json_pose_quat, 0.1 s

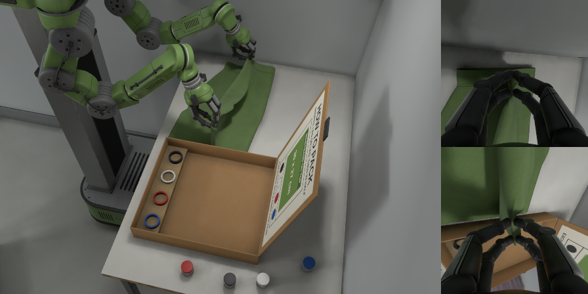R 454 -138 145, 42 -14 -90, 91 10 41, 1, tips 18 -12 146, 18 5 147, -18 8 148, -18 -8 148. L 505 275 97, 40 24 -88, 91 0 41, 0, tips 18 3 148, 18 -7 149, -18 -14 145, -18 4 146. Base. Camera 691 -1018 1220, -14 58 -80, 97 23 0
{"right": {"position": [0.454, -0.138, 0.145], "rotation": [0.205, 0.664, 0.712, 0.096], "gripper": 0.001, "thumb": [0.018, -0.012, 0.146], "index": [0.018, 0.005, 0.147], "middle": [-0.018, 0.008, 0.148], "ring": [-0.018, -0.008, 0.148]}, "left": {"position": [0.505, 0.275, 0.097], "rotation": [0.065, 0.670, 0.702, 0.231], "gripper": 0.000, "thumb": [0.018, 0.003, 0.148], "index": [0.018, -0.007, 0.149], "middle": [-0.018, -0.014, 0.145], "ring": [-0.018, 0.004, 0.146]}, "base": [0.000, 0.000, 0.000]}

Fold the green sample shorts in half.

{"right": {"position": [0.436, -0.139, 0.129], "rotation": [0.203, 0.662, 0.714, 0.103], "gripper": 0.000, "thumb": [0.018, 0.001, 0.141], "index": [0.018, -0.015, 0.136], "middle": [-0.018, -0.015, 0.136], "ring": [-0.018, 0.015, 0.136]}, "left": {"position": [0.497, 0.275, 0.088], "rotation": [0.068, 0.668, 0.702, 0.236], "thumb": [0.018, -0.014, 0.139], "index": [0.018, 0.017, 0.135], "middle": [-0.018, 0.003, 0.138], "ring": [-0.018, -0.015, 0.136]}}
